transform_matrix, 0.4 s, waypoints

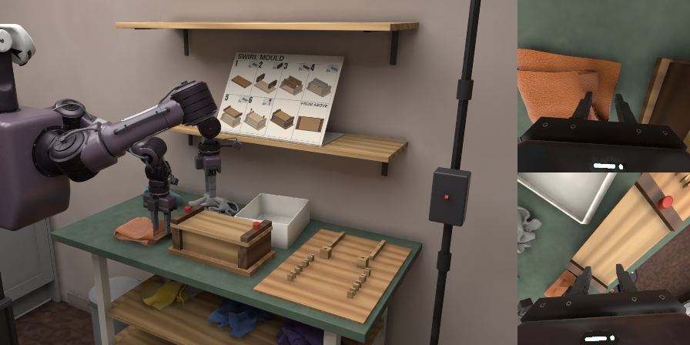R 501 -310 1068, 0 1 -100, -70 -72 0, 45. L 493 -107 900, 0 1 -100, -3 -100 -1, 42. Base. Camera -702 -1145 1588, 84 46 -30, 48 -88 0
right matrix: 0.715 -0.699 -0.003 0.501 -0.699 -0.715 0.006 -0.310 -0.006 -0.002 -1.000 1.068; gripper: 0.045
left matrix: 1.000 -0.027 0.005 0.493 -0.027 -1.000 0.007 -0.107 0.004 -0.007 -1.000 0.900; gripper: 0.042
base: 0.000 0.000 0.000

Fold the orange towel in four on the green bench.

right matrix: 0.715 -0.699 -0.003 0.500 -0.699 -0.715 0.005 -0.310 -0.006 -0.002 -1.000 1.068
left matrix: 1.000 -0.028 -0.004 0.493 -0.028 -0.997 -0.067 -0.124 -0.002 0.067 -0.998 0.899; gripper: 0.041
